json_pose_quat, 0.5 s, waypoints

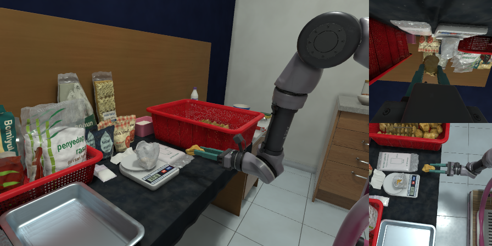R 312 667 126, 2 100 -9, -100 2 3, 29. Camera -331 322 472, 79 52 -31, 56 -82 5
{"arm": {"position": [0.312, 0.667, 0.126], "rotation": [0.475, -0.510, 0.533, 0.479], "gripper": 0.029}}

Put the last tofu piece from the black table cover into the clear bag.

{"arm": {"position": [0.268, 0.752, 0.197], "rotation": [0.345, -0.577, 0.655, 0.347]}}
